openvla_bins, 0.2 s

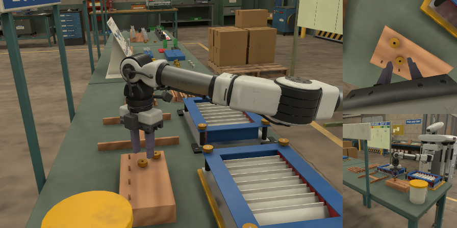R -75 98 855, 3 93 35, 77 20 -61, 40. Base. Camera 488, -3 -93 -36

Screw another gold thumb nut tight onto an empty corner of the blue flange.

130 127 130 127 101 118 93 128 128 128
